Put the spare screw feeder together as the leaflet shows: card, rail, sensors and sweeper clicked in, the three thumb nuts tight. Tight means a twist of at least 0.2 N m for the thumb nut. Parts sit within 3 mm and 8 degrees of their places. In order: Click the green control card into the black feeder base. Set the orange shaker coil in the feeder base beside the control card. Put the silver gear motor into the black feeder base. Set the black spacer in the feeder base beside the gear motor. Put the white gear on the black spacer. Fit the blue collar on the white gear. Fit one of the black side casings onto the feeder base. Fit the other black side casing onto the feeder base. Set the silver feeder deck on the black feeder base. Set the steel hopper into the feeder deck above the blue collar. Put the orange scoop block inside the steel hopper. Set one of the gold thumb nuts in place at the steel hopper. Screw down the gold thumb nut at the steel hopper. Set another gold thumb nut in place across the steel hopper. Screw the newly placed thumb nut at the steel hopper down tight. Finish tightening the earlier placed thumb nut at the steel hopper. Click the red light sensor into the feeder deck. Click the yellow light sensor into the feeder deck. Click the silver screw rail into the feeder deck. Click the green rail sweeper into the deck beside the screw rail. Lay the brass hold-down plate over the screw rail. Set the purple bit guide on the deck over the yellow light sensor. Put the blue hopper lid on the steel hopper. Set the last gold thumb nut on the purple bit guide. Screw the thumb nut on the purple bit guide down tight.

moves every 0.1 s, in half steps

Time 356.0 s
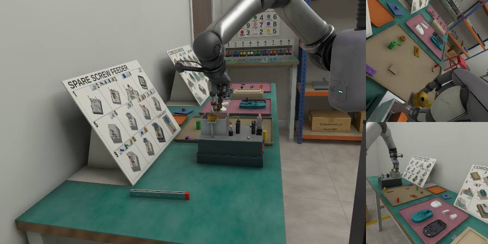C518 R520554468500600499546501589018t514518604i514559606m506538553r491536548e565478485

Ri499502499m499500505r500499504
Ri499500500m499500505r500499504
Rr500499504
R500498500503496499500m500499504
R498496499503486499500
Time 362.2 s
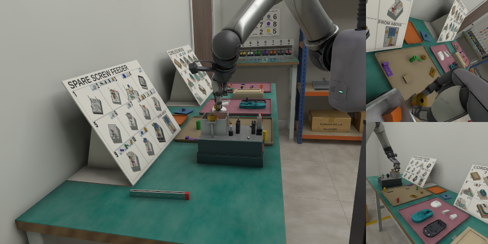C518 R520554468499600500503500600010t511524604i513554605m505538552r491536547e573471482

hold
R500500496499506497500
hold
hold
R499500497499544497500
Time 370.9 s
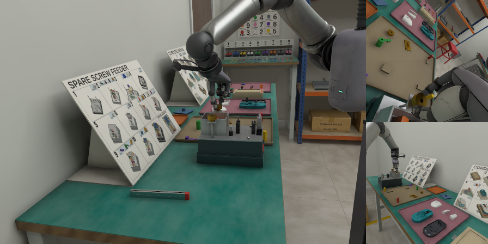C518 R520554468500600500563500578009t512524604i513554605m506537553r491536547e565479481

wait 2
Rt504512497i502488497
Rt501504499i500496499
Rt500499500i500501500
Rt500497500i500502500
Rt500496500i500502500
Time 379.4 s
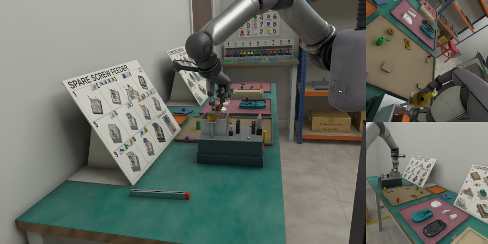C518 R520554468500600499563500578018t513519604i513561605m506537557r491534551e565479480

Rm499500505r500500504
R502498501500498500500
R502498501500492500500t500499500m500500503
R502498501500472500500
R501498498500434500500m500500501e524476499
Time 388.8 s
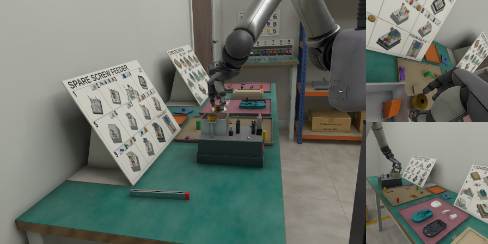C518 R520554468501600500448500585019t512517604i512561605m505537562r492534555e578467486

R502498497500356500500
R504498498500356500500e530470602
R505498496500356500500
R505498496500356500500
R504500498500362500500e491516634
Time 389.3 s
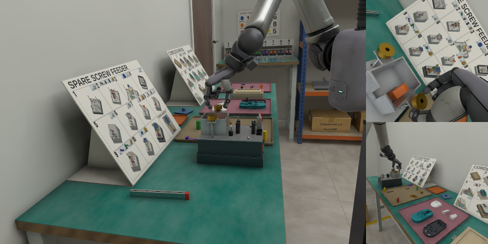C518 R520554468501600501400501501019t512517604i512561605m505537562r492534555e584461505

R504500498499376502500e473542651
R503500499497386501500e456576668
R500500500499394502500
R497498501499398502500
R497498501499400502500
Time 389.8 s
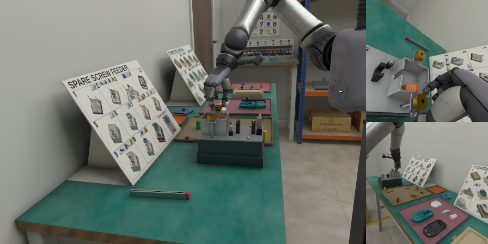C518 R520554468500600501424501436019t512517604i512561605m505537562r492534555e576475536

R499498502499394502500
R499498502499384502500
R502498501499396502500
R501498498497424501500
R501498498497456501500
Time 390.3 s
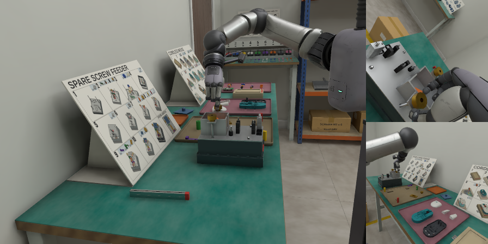C518 R520554468499600501486500401019t512517604i512561605m505537562r492534555e567497548

hold
hold
hold
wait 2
Rt500504500i500496500
hold
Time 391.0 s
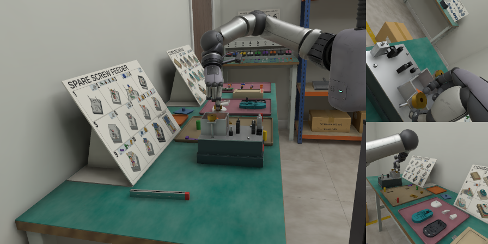C518 R520554468499600500491500400019t512517604i512561605m505537562r492534555e566499548

Rt500504500i500496500
Rt500504500i500496500
Ri500496500
Rt500503500i500496500
Rt500502500i500498500
Rt501508498i501492498m500500498r500500499
Rt501514496i502486496m500500497r500500498
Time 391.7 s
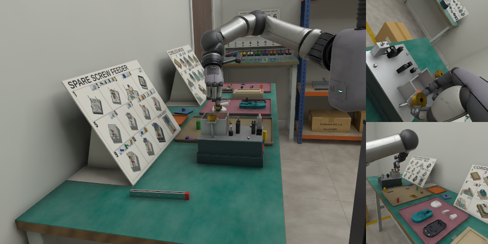C518 R520554468499600500491500400010t512523604i512555605m505537561r492534555e566499548

Rt502516495i503484495
R501500498500522500500t502517495i503483495m500500497r500500498e508494505
R501500498502562501500r500500498
R502500497502594501500m500500497r500500498
R503498495500608500500i502484494r500500498
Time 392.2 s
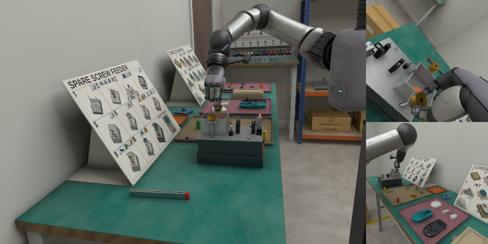C518 R520554468499600502466501406009t512524604i514554605m506537558r492534552e569493547

R502500497498608499500
R502500497498606499500m500500498r500500498
R503498499499606502500
R503498499499608502500
R502498501499618502500t506518494i502486495m500500498r500501498
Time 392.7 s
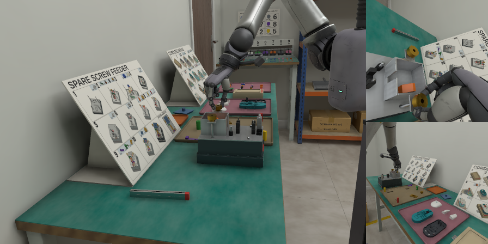C518 R520554468500600501411501454009t509523604i513554605m506537555r492534549e581465522

R500498500499626502500
R500498500501632503500
R501498498501634503500
R500500496502636501500e489518397
R500500496500636500500e464530425
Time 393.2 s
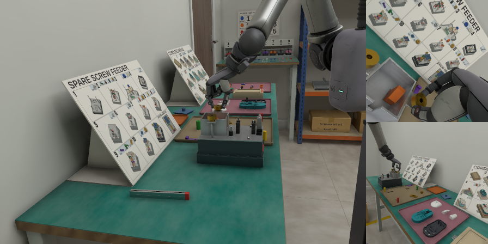C518 R520554468500600500409500540010t512523604i513554605m506537553r492535548e587460493

R500500496501634498500e444540450
R502500494501634498500e434546463
R502500497501634498500e427554473
R502500497499634497500
R502500497499634497500t506518494m500501499r500501499e436558474
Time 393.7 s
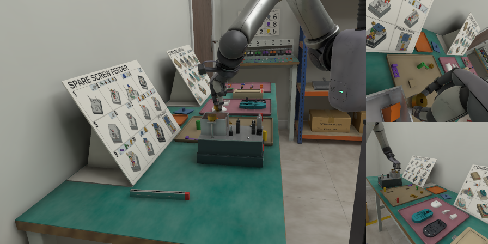C518 R520554468500600499488501599010t511523604i513553605m506537553r492535548e575469485

R502500497499634497500
R500500496499634497500
R500500496499616497500
R500500496499576497500
hold
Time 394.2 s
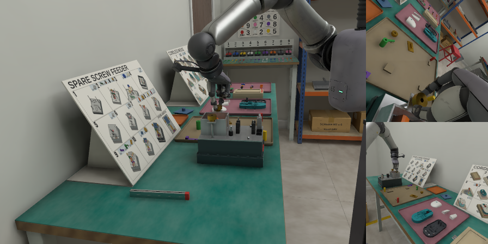C518 R520554468500600499560500580010t512524604i513554605m506538552r492536547e566479481

hold
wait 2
Rt503513496i502487496
Rt501505499i500495499
Rt500499500i500501500
Rt500498500i500502500
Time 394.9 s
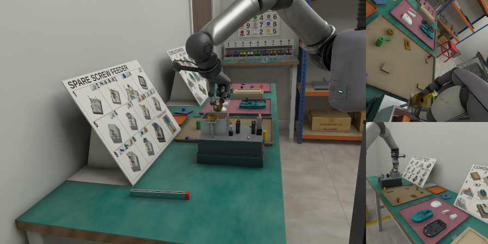C518 R520554468500600500563500578011t512523604i512556605m506538552r492536547e565479481

Rt500497500i500503500
Rt500496500i500503500
hold
Ri500502500m500499503r500499503
Rm500499506r500498505
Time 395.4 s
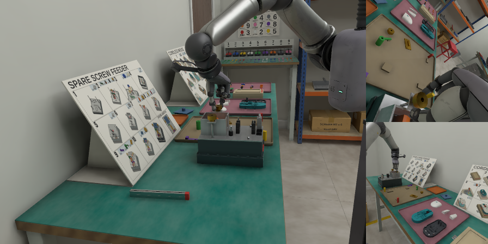C518 R520554468500600499563501578017t512519604i512560605m506537554r492536548e565480481

R501498498500496500500t500499500i500501500m500498506r500498506
R501498498503486499500m500500506r500499505
R503498499502450501500m500500504r500499504
R503498499502412501500m500501503
R503496499500380500500e550450508
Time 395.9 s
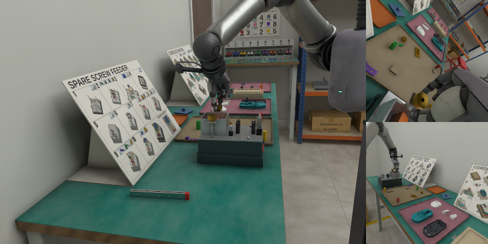C518 R520555468500600500537500593018t512518604i512561605m506536561r492533555e567477480

R503496499500366500500t501499501
R501496498500360500500e555442537
R501498498500360500500
R502498497500360500500e552448561
R504498498500360500500
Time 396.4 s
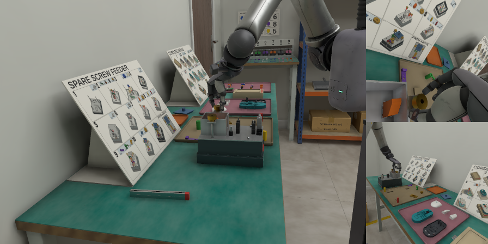C518 R520554468501600500452500588019t513517605i512561605m506537562r492533555e578466487

R504498498500358500500e537462587
R504498498500358500500
R504500498500358500500e517486612
R504500498500360500500
R504500498499372502500
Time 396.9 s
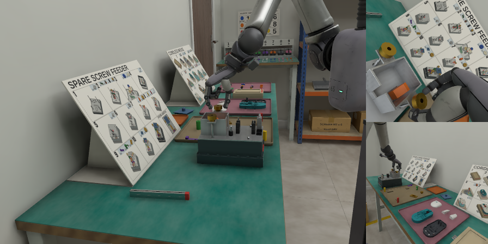C518 R520554468501600501400501498019t513517605i512561605m506537562r492533555e584461506

R501498498499384502500e480536629
R501498498499394502500e466562644
R501500498499398502500
R498500499499400502500
R497500501500400500500
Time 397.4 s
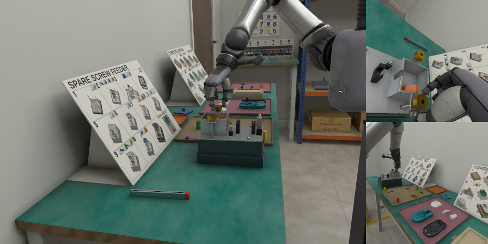C518 R520554467500600501427500431019t513517605i512561605m506537562r492533555e577474535

R499498502500394500500
R501498503499390502500
R501498503497408501500
R502498501496436502500
R501498498499466502500
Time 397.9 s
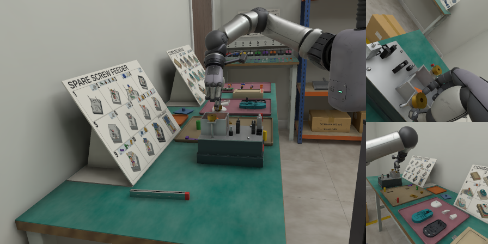C518 R520554468500600500480500402019t513517605i512561605m506537562r492533555e568496548

hold
hold
R501498498500498500500
hold
Rt500504500i500497500
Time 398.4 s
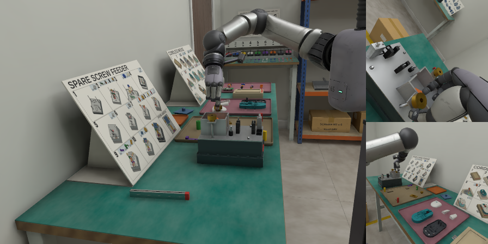C518 R520554468500600500484500401019t513517605i512561605m506537562r492533555e567497548

Rt500506500i500495500
Rt500506500i500495500
Rt500506500i501495500
R501500498500502500500t500502499i500498499
R501500498500532500500t500508498i501492498r500501499
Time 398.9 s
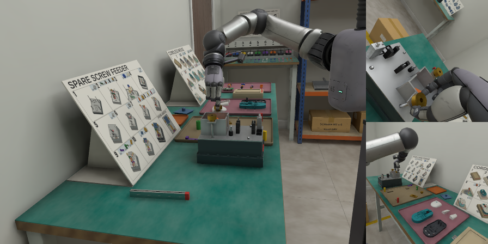C518 R520554468500600500483500402012t513522605i513557605m506537562r492533555e567497548

R501500498502568501500t501515496i502486496m500500497r500500498e530444493
R502500497502596501500t502518494i503483495r500500497
R503498495500606500500t502512496i502489497e555360421
R503498495497606501500t503510497i501492498m500500497r500500498
R502498497497606501500t504512497i500491497r500500498e577336314
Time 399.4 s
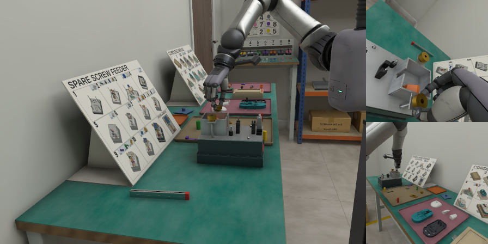C518 R520555468500600501427500432010t510522604i514554605m506537558r492534552e575478538

R503498499499606502500t506515496i501490497m500500497r500500498
R502498501500608500500t506517495i501488496m500500497r500500498
R499498502500618500500t506518495i502486496r500500498
R499498502501630503500t506516495m500500498r500501498
R500498500501638503500m500501498e515506379
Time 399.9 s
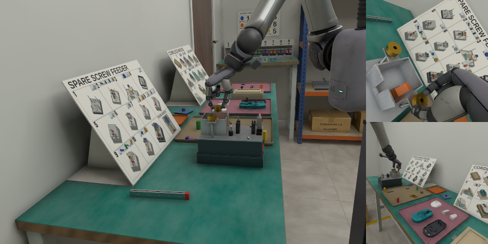C518 R520554468501600500400501506010t513524604i513554605m506537554r492534549e589459498

R501498498501642503500r500501499e479520425
R502500497500642500500e447532457
R502500497500642500500e430540468
R502500497501642498500r500501499e424550471
R502500497501642498500
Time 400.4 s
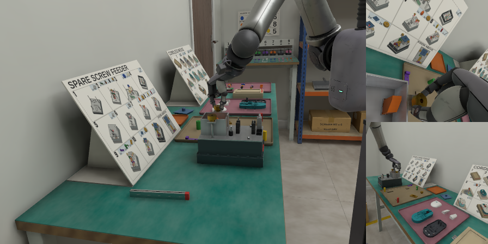C518 R520554468499600500450500587010t513523604i513554605m506538553r492535548e581465487

R502500497501642498500e432558462
R502498497499642497500
R502500497499642497500
R502500497499630497500e444556488
R500498496499592497500
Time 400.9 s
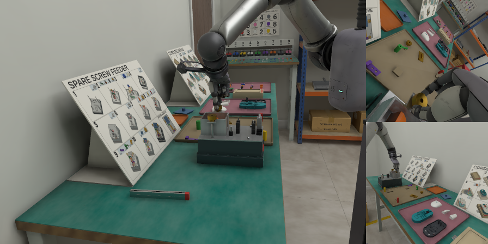C518 R520554468500600500535500594010t512524604i513554605m506538553r492536547e569476480

hold
hold
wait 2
Rt504515496
Rt502507498i501493498
Rt500499500i500501500
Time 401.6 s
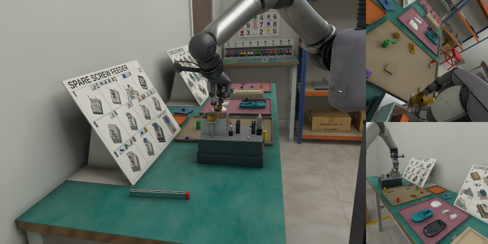C518 R520554468501600500554500584010t513524604i513555605m506538553r492536547e566479481

Rt500498500i500501500
R501500498500502500500t500497500i500502500
R503500499t500496500i500503500
Rt500496500i500504500m500499503r500499502
R503500499500500500500m500500505r500499504
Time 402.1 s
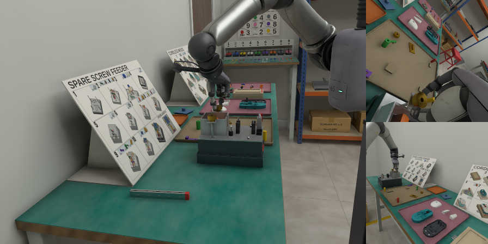C518 R520554468501600500555500583016t512520604i512560606m506538553r492535547e566479481

Rr500499504
Rt500498501m499500505r500499505
Rm499499504r500499504
R501498498500496500500t500499500m500499504r500499504
R503498499500490500500r500500502
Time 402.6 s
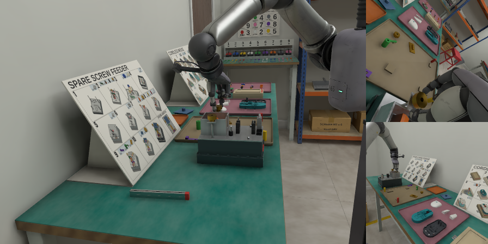C518 R520554468501600500555500584020t512517605i512562606m505537561r492534554e566479481

R503498499499464502500
R502498501499426502500m500500501
R503498499499394502500e544456509
R503498499502376501500
R501498498502370501500e551448535
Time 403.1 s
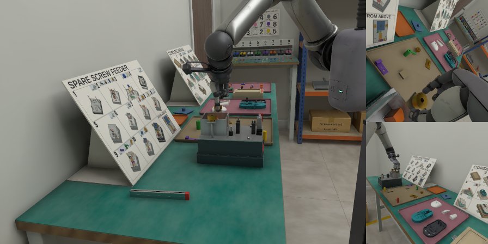C518 R520554468500600499517501599019t512517604i512562606m506536562r492534555e572472482

R501498498502368501500
R501498498500368500500
R504498498500366500500e542456572
R504498498500366500500
R504498498500366500500
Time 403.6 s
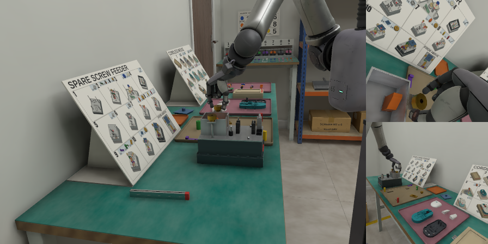C518 R520554468500600500424500566019t512517604i512562606m506536562r492534555e581463493

R504500498500368500500e518484603
R504500498500368500500
R504500498500372500500
R502500497500376500500e481534635
R502498497499382502500e462570662
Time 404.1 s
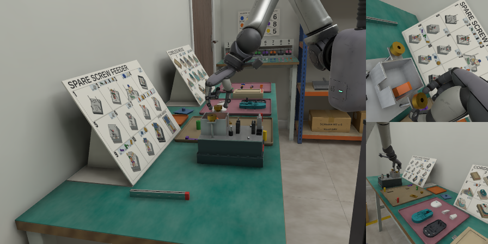C518 R520554468501600501402501480019t512517604i512562606m506536562r492534555e582463515

R500498500499390502500e452600671
R498498503499396502500
R498500503499396502500
R499500502500394500500
R500498500499400502500
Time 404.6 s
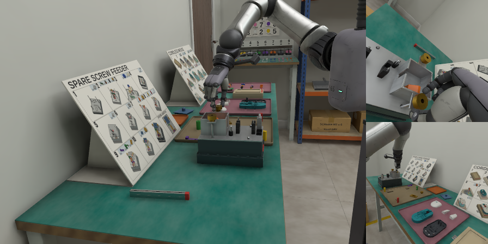C518 R520555468501600501442501419019t512517604i512562606m506536562r492534555e572485544

R500498500499422502500
R500498500497450501500
R501498498
hold
hold
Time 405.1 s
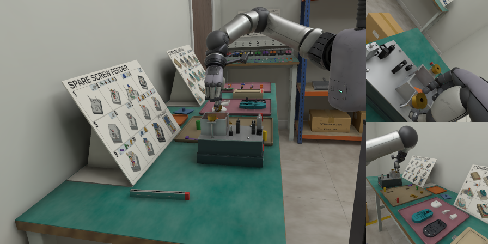C518 R520554468500600500473500404019t512517604i512562606m506536562r492534555e568496548

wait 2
Rt500505500i500495499
Rt501507499i501492498m500500499
Rt501500500i500498500m499500500
Rt500504499i500496499
Rt501517495i502484495m500500498r500500498
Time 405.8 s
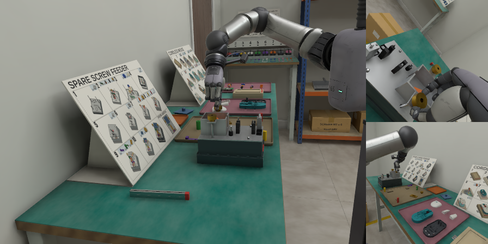C518 R520554468500600500474500404013t513522604i513557605m505536562r492534555e568496548

Rt503530489i505472488
Rt504532486i506469485m500500497r500500497
Rt504532486i506469485m500500497
Rt503532485r500500498
Rm500500497r500500498
Rr500500498
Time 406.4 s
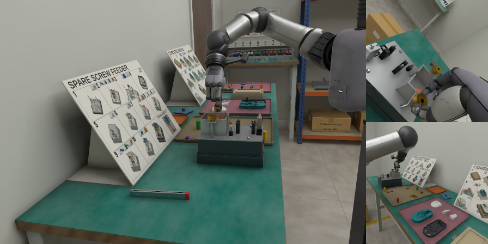C518 R520554468500600500474500403008t514525604i513554604m505536557r492534551e568496548

hold
Ri505469484m500500498r500500498
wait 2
R498498499502516501500m500501498r500501498
R498498499502532501500
R498498499502544501500e519464493
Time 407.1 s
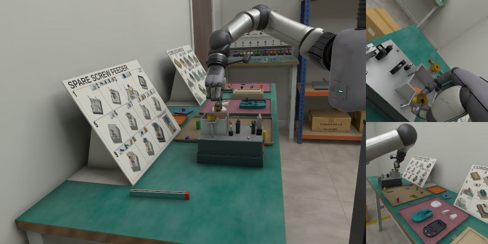C518 R520554468500600501464501407008t513525604i514554604m505537553r492535547e569494548

R498498499499548502500
R497498501499550502500r500501500
R497498501499552502500
R497498501500552500500t506532484
R497498501500552500500
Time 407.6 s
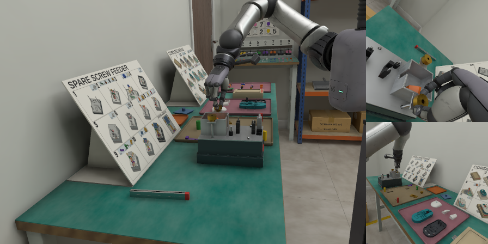C518 R521554468500600500435500424008t511525604i515553604m505537553r492536547e574483543

R496498502500552500500e526426436
R496498502500552500500
R496498502500552500500t508532485e525436426
R496498502502550501500
R498498503502538501500
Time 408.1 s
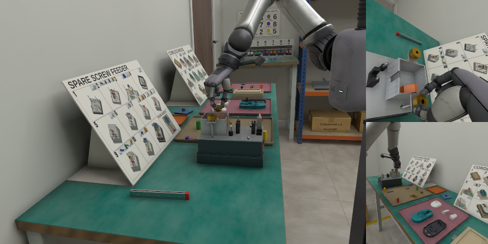C518 R520554467500600500413500450008t512525604i515553604m505537553r492536547e579470530

hold
hold
hold
hold
Rt508532484i504471485
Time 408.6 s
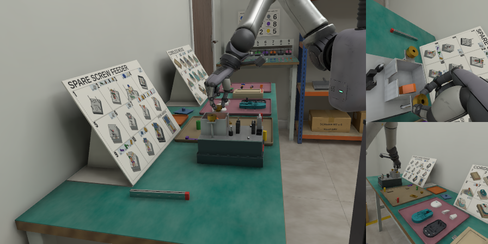C518 R520554467500600500410500456008t512525604i515553604m505537553r492536547e580467526

hold
hold
R498500503500514500500
R500498504500528500500e506488475
R500498504500538500500t503531485
